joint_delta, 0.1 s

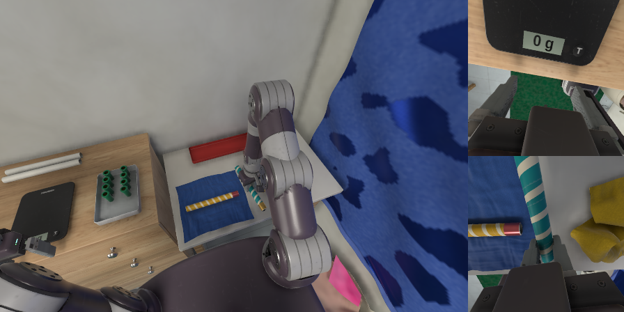R joints 9 56 -9 128 1 6 -17, 387 -237 65, -1 0 -100, 13 -99 0, 25. L joints 49 21 20 100 0 39 -49, 315 478 215, 0 0 -100, 0 -100 0, 94. Torso joints 736. Base. Head -20 52. Camera 12 -25 828, 58 -21 -79, -34 -94 0

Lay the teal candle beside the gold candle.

R480486502509490506450497 L500500500500500500499500 B500500500
